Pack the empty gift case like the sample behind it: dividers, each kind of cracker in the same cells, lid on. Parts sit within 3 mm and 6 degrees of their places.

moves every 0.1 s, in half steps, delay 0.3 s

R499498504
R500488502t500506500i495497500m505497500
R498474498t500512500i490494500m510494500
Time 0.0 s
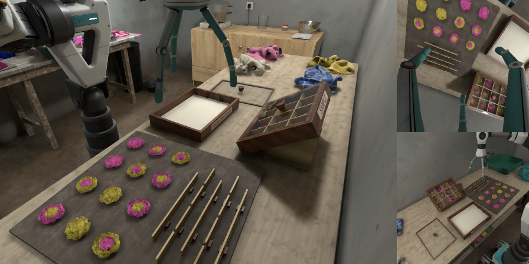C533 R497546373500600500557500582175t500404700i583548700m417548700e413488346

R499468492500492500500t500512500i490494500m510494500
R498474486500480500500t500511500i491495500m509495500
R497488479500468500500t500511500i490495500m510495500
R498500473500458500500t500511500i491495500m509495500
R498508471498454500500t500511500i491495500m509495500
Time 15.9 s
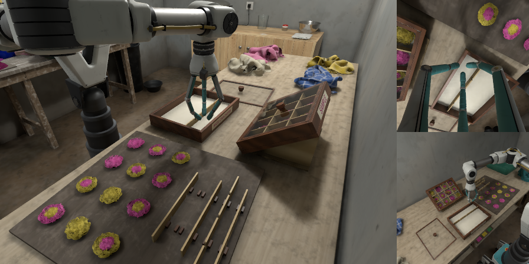C533 R506594415501600500414500551020t500484700i514508700m486508699e439513356

R505490359498496500500
R507490359498496500500
R507490359
R507490361500496500500
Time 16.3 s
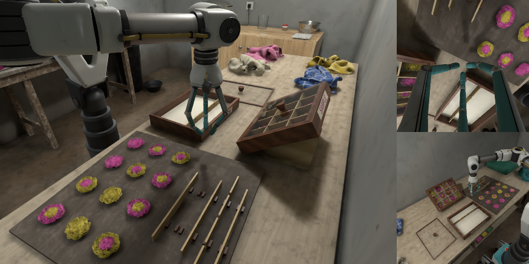C533 R507593391501600500413500549020t500484700i514508700m486508699e429514348

R505490361
R505490359498496500500
R505490359498496500500
R505490359498496500500
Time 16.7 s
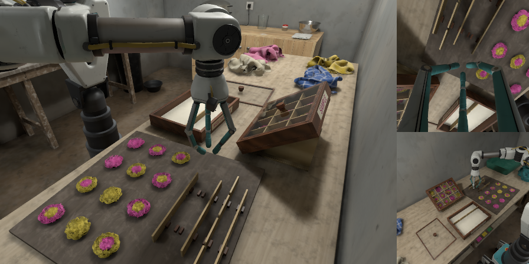C533 R509591365500600501412500547020t500484700i514508700m486508699e421515342

R504498367498496502500
R504514383
R503528413
R502538450498498500500
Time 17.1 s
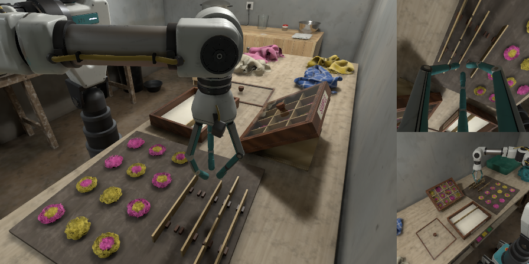C533 R510590342500600501411500545020t500484700i514508700m486508699e420516341

R499536478
hold
R500510502
hold
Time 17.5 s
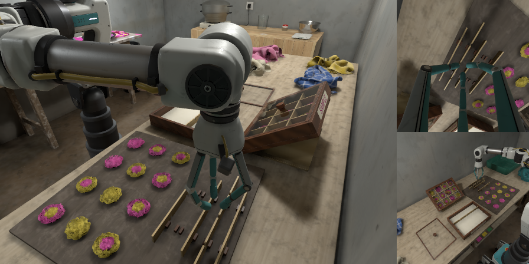C533 R510594329499600501410499544020t500484700i514508700m486508699e421519342

hold
hold
hold
hold
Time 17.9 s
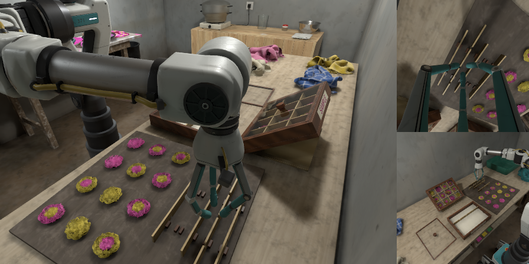C533 R510597327500600500410500544020t500484700i514508700m486508699e422520342

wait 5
R497496504
hold
hold
R500496502
hold
hold
R499510504
R499524504
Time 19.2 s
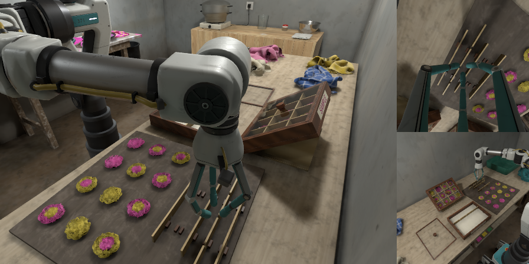C533 R510597328500600500410500544020t500484700i514508700m486508699e421520341

R500536502
R500542502
R498538502
R497534504
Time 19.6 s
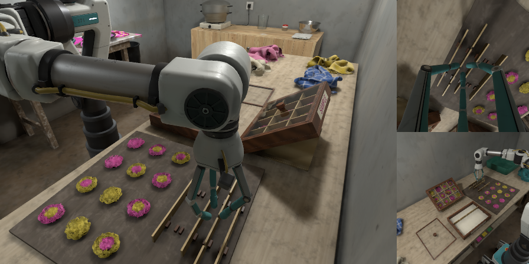C533 R510600328500600500410500544020t500484700i514508700m486508699e422521342

hold
R499510504
hold
hold
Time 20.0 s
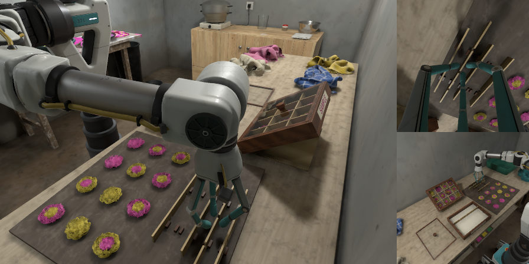C533 R510606327500600500410500544020t500484700i514508700m486508699e422524342

hold
Rt500503500i497498500m502499500
Rt500505500i495497500m504497500
Rt500505500i495497500
Rt500505500i495497500m504498500
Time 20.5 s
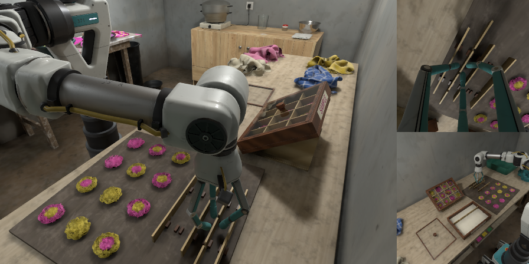C533 R510607327500600500410500544019t500484700i513508700m486508699e422525342

Rt500505500i495497500m504498500
Rt500502500i495497500m504498500
Rt500500499i499499499m504497500
Rt500500499m505497500
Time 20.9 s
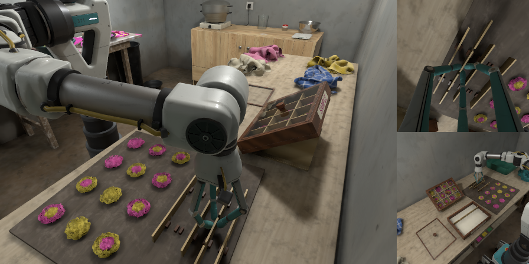C533 R510607328500600500410500544007t500490700i508505700m491505700e422525342

hold
Rt500508498i491494497m506496497
Rt500515495i482489493m514491493
Rt500520492i477486489m520487488
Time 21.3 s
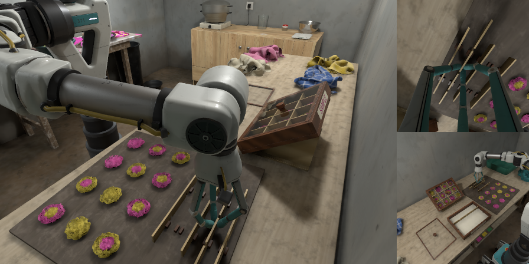C533 R510607328500600500410500544004t500489700i507504700m495504700e422525342

R498494502m521487488
R498480502t500518493i478486489
R497464506m521487489
R492448527
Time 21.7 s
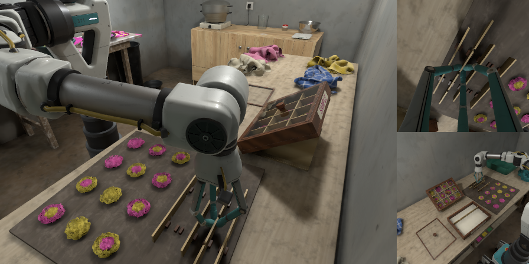C533 R510607328500600500410500544000t500492699i504503699m496503699e422525342

R486440554498502500500
R475448587e474462488
R466462614e472470486
R462474632500504502500e479474491
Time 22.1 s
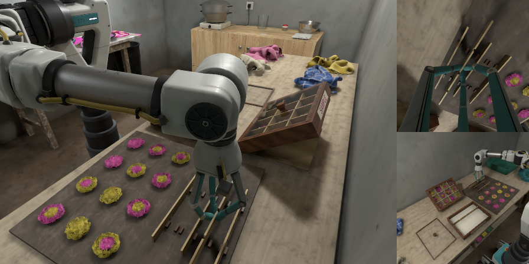C533 R509601331500600500410500544000t500492699i504503699m496503699e420522341

R461482638
R461482638500504502500
R461482640500504502500
R463482640
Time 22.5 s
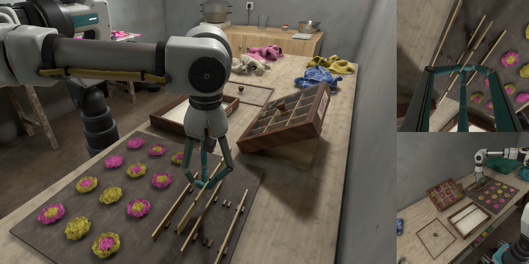C533 R505596347500600499411501545000t500492699i504503699m496503699e416517339

R465482640500504502500
R468482641
R470482641500504502500
R474484642
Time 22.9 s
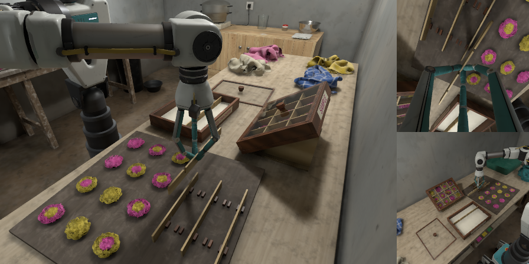C533 R499594369499600498412501547000t500492699i504503699m496503699e416514339

R476484642500502502500
R478484642498502502500e560476546
R482482643498504502500e565476552
R486482644498504502500
